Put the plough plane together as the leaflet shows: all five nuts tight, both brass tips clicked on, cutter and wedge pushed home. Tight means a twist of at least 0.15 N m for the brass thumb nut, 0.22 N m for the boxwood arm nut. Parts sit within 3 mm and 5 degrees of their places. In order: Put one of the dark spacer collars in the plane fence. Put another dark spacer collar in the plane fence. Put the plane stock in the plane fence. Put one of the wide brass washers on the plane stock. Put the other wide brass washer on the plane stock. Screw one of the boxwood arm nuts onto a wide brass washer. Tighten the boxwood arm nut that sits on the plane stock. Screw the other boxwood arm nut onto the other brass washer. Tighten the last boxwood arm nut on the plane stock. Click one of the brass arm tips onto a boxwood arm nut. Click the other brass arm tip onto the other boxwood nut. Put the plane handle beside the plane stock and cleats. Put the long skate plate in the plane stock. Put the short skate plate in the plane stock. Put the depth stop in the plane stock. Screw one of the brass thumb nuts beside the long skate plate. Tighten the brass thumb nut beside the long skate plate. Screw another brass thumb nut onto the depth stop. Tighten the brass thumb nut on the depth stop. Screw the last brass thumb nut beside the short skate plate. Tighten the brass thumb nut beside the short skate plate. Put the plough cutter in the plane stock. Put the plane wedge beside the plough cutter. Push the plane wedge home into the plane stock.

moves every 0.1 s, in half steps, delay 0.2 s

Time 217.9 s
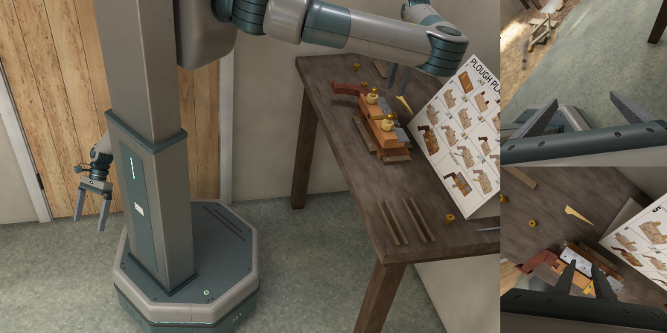C543 R626730593499600500563500423038e615647508 L366867563481577439422525556128e421741607

R467538625502402498500
R463540625502402500500
R463540625502404500500
R463540621502406500500
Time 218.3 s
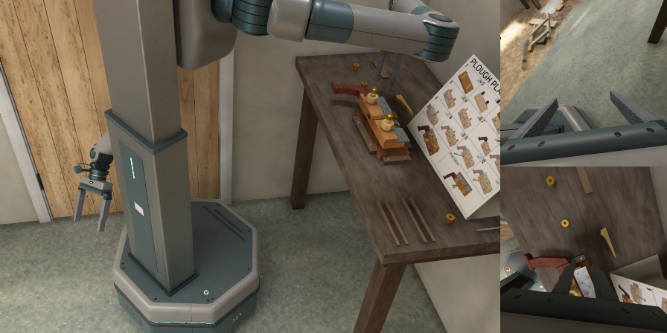C543 R623736614500600500595500469038e618650529 L366867563481577439422526556128e421742607

R465536613502412498500
R470532595502422498500
R478532569502442498500
R485532540500466500500
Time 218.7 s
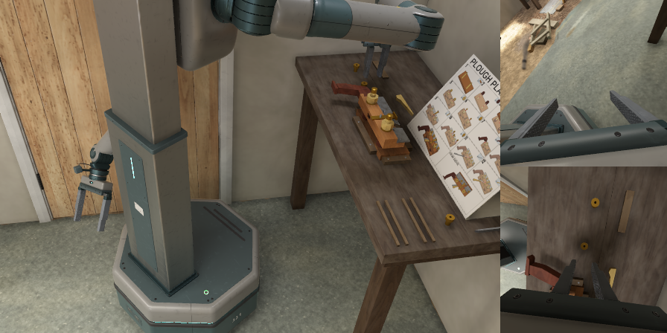C543 R617743634500600500598500522038e616654550 L366867563481577439422526556128e422742607

R492528518
hold
R498506502
hold
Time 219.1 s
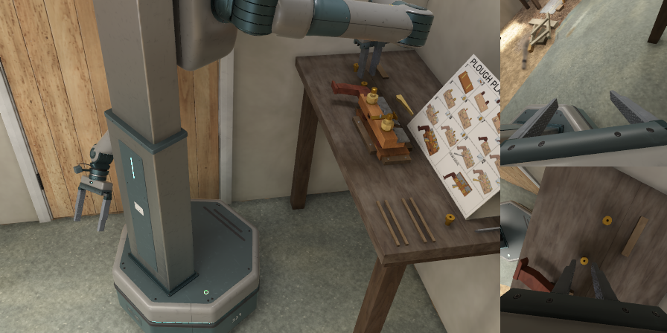C543 R615748641500600500591500541038e613658559 L366867563481577439422526556128e422742607

hold
hold
R500508500
R500520500502498498500
R500536500
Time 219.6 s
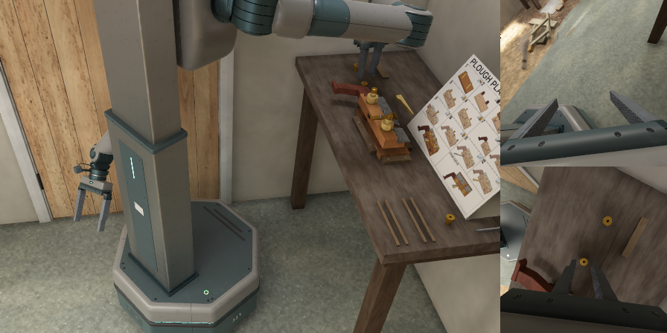C543 R615748642500600500591500541038e613658560 L366867563481577439422526556128e422742607

R500544500
R498542500
R498530500500500500500
R498516500
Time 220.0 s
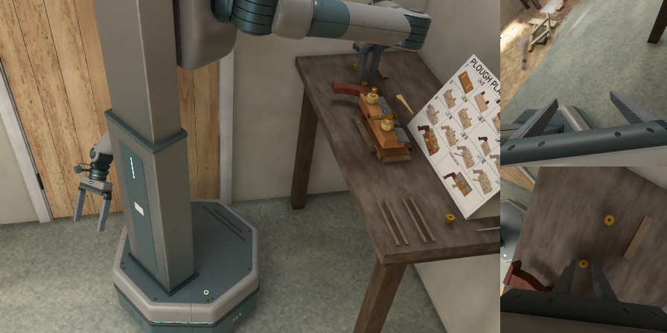C543 R615754642500600500591499542038e612661560 L366867563481577439422526556128e422742607

hold
hold
R498498498500500500462
hold
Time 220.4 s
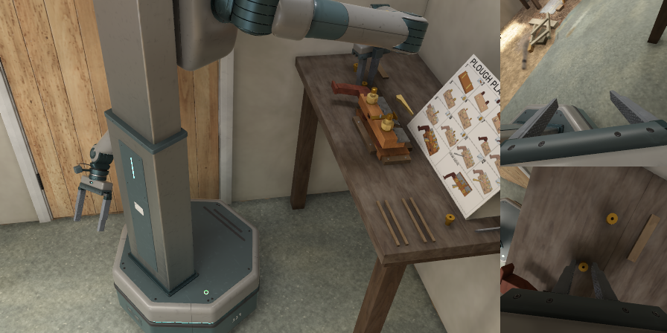C543 R615758642500600500591500542038e611663561 L366867563481577439422526556128e422742607

hold
hold
R498498500
hold
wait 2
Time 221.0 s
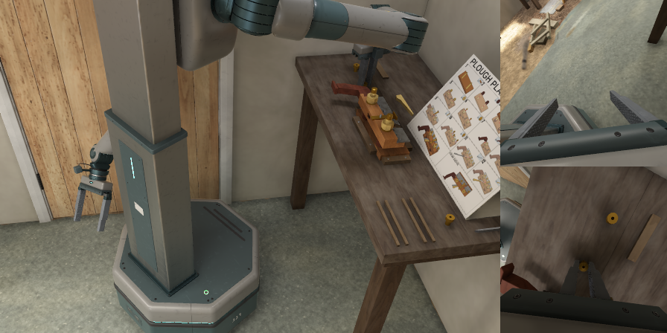C543 R615758642500600500591500542022e611663561 L366867563481577439422526556128e422742607

R498496500
R498486500
R498474498500498500500
R502456490500492500500
R503446480500482500500
R511442460500460500500
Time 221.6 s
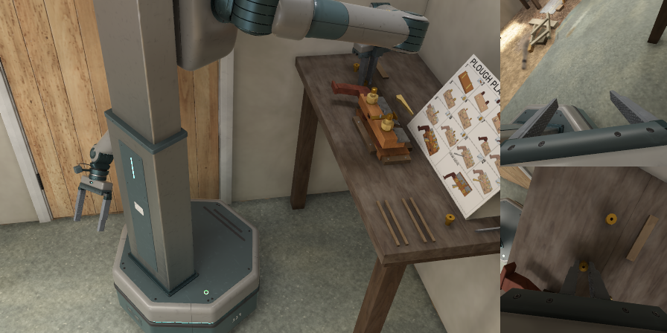C543 R615756642500600500591500542022e611662561 L366867563481577439422526556128e422742607

R516444440500438500500e523456441
R522448423500418500500
R524448415500410500500
R524450409498406500500
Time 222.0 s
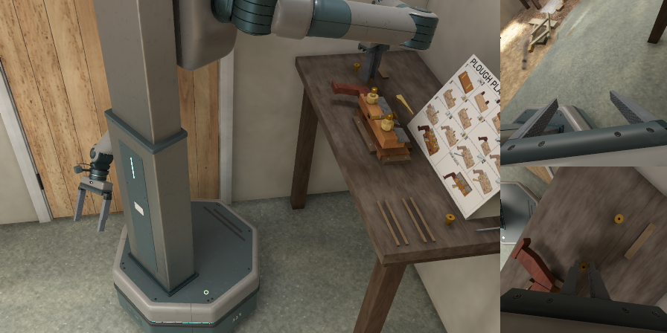C543 R618747635501600501577499563022e614657554 L366867563481577439422526556128e422742607

R524450409498404500500
R524450409498404500500
R524450409498404502500
R520452409498404502500
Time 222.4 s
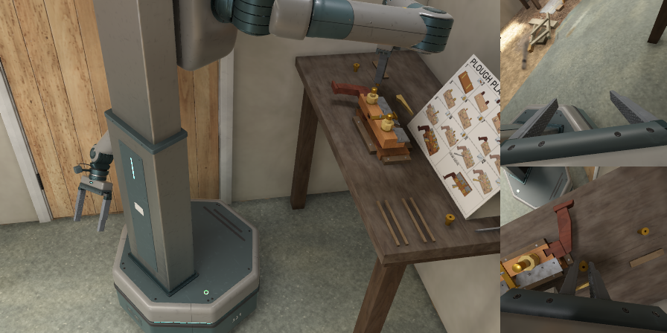C543 R622739620500600501533499594022e617650539 L366867563481577439422526557128e421742607

R514456410500404500500
R504464408500404500500e494470410
R492474404500404500500
R478482405498404500500
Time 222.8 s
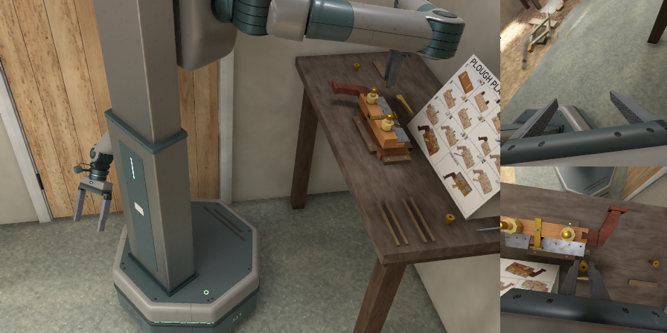C543 R625731605500600501479499598022e618645524 L366867563481577439422526556128e422742607

R470494407498408500500
R470514423498424500500
R475534443500444500500
R483542468500468500500
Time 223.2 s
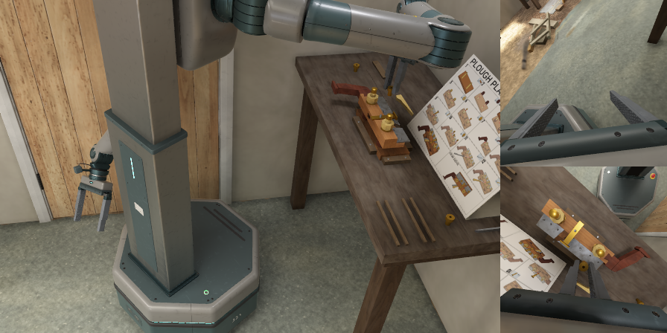C543 R622729589500600500431499573022e615641508 L366867563481577439422525557128e421742607

R492538486500484500500
R496524496
hold
hold
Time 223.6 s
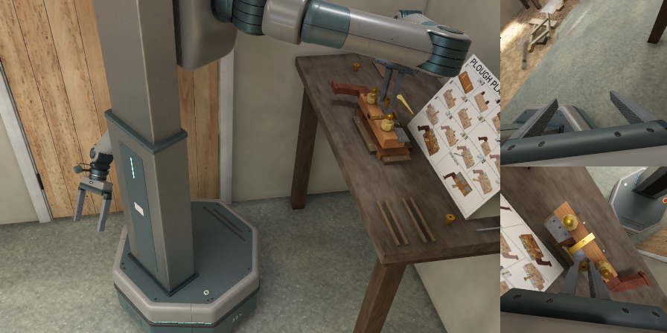C543 R620736583499600500418499558022e614644502 L366867563481577439422526556128e421742607

hold
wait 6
R496502500
R496506500500500498500
R496512500
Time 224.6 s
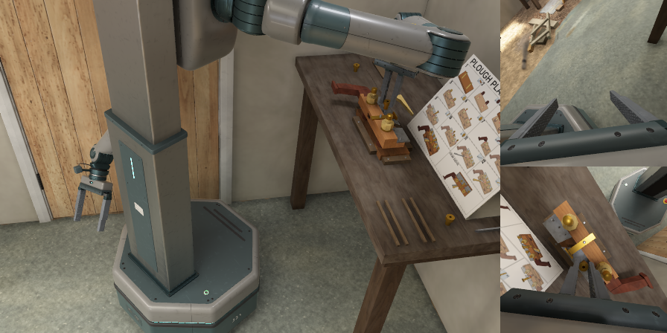C543 R620737583499600500418499558022e614644503 L366867563481577439422526557128e421742607

R498512500
R498512500
R498510500
hold
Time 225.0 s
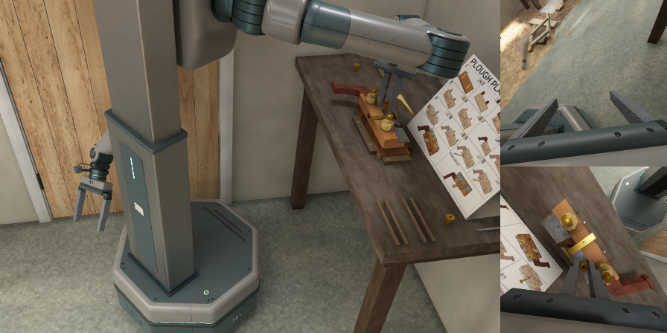C543 R620739584500600500418500558022e614645503 L366867563481577439422526557128e421742607

hold
hold
R496498500500546500500e502496506
R496498500500594500500
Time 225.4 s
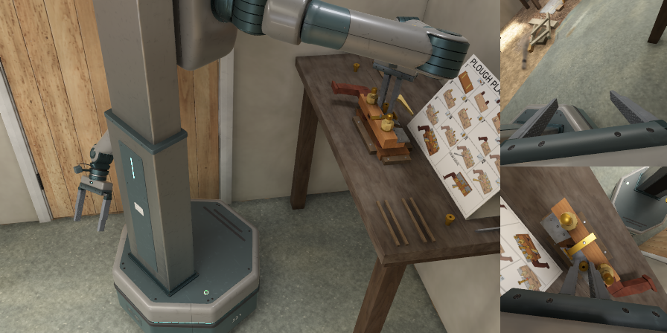C543 R620740584500600500418500558022e614646503 L366867563481577439422526557128e421742607

R496498500500628500500
R496498500500640500500
R498498500500644500500
R498498500500646500500
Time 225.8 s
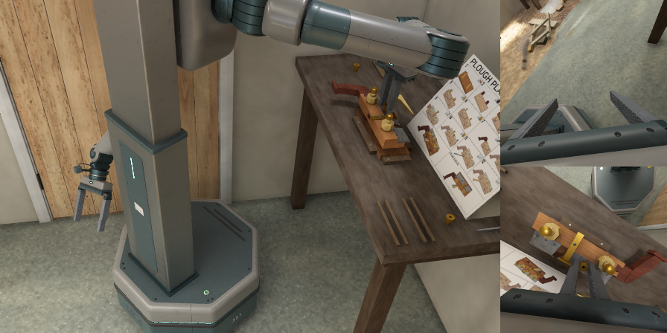C543 R620740584500600500457500590022e614646503 L366867563481577439422526556128e422742607

R498498500500646500500e500502502
R498498500500644500500
R498498500500644500500
R498498500500644500500
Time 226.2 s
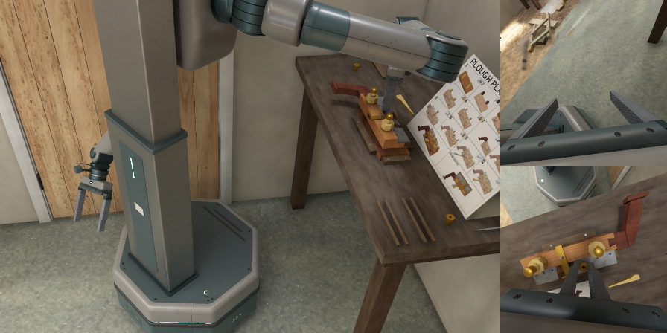C543 R620740584500600500538500593022e613647503 L366867563481577439422526556128e422742607

R498498500500646500500
R496498500500646500500
R496498500500646500500e498508498
R496498500500644500500
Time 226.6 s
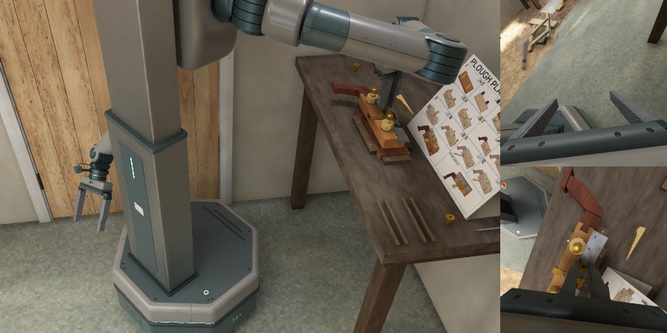C543 R620740584500600500594500534022e613648503 L366867563481577439422526557128e422742607

R496498500500644500500
R496498500500644500500e500504500
R496498500500646500500
R496498500500646500500
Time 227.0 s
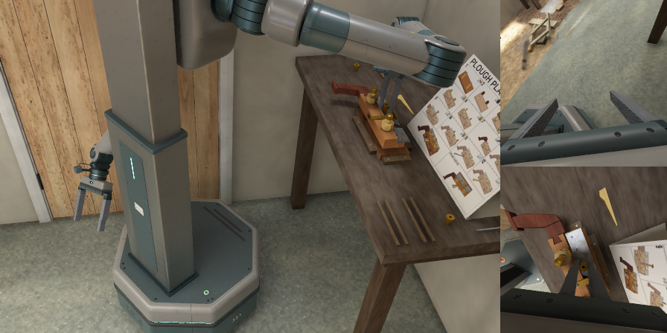C543 R620740584500600500589500453022e613650502 L366867563481577439422525557128e421741607

R496498500500646500500
R496498500500644500500e498508498
R496498500500644500500
R496498500500646500500
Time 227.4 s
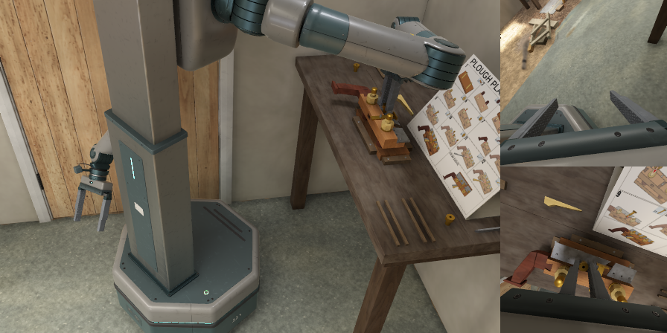C543 R620740584500600500524500403022e613651502 L366867563481577439422526556128e422742607

R496498500500646500500e498508496
R496498500500646500500
R496498500500644500500
R496498500500636500500e500502502
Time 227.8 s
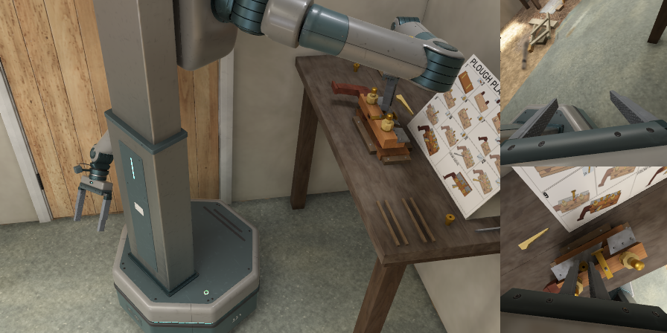C543 R620740584500600500444500417022e612653502 L366867563481577439422526557128e421742607

R496498500500598500500
R496498500500554500500
hold
hold
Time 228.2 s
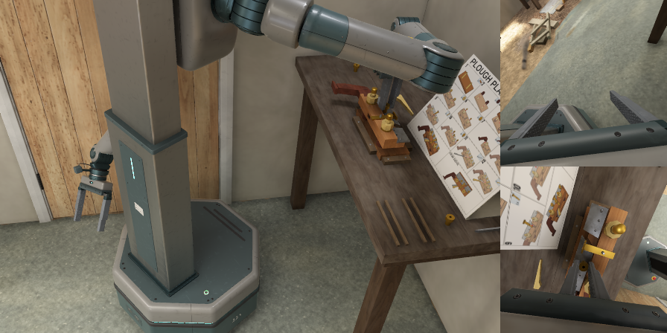C543 R620740584500600500404500472022e612653502 L366867563481577439422526556128e421742607

hold
hold
R496498502500498500510
R496498502500498500507
R498498500
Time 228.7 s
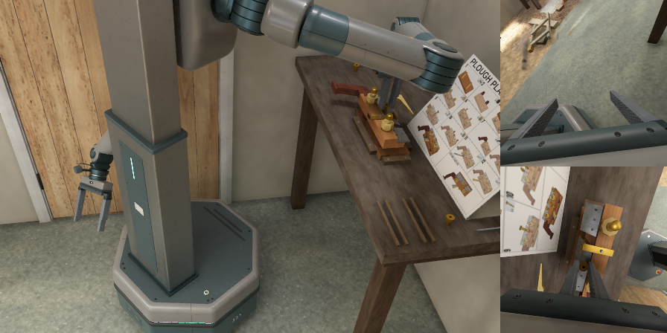C543 R620740584500600500403500477022e612653501 L366867563481577439422526557128e421742607

hold
R500498500500476500500
R498498500500432500500
R498498500500390500500
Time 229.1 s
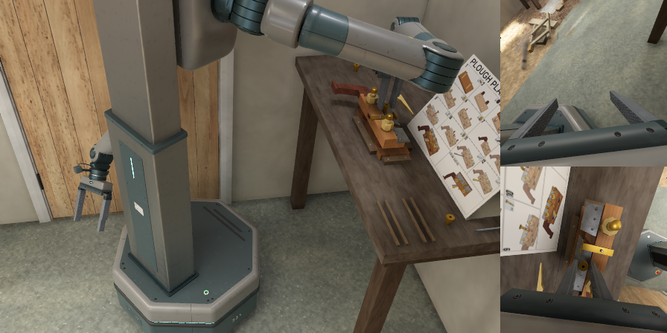C543 R620740584500600500403500477029e612653502 L366867563481577439422526557128e421742607

R498498500500366500500
R498498500500358500500
R498498500502356500500e502490502
R496496500502356500500
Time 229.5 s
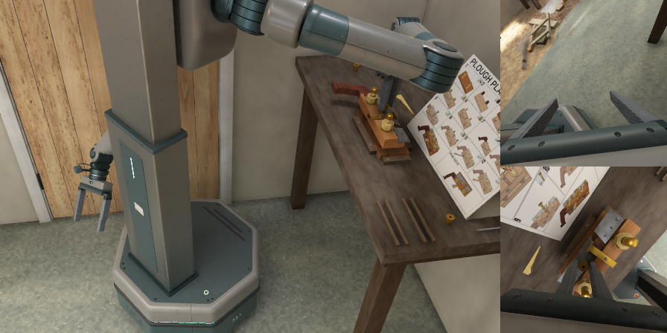C543 R620740584500600500426500433029e612653502 L366867563481577439422526557128e421742607

R498496500502354500500
R496496500500354498500
R498498500500354498500e502492502
R498498500500356500500
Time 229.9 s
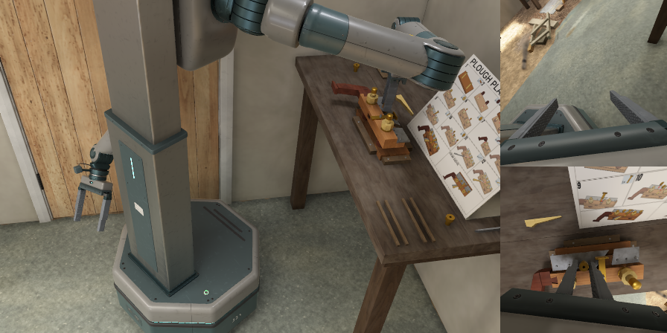C543 R620740584500600500500500400029e613652502 L366867563481577439422526557128e421742607

R498498500500356500500
R496498500500356500500e502490502
R496498500500354500500
R496496500500354500500
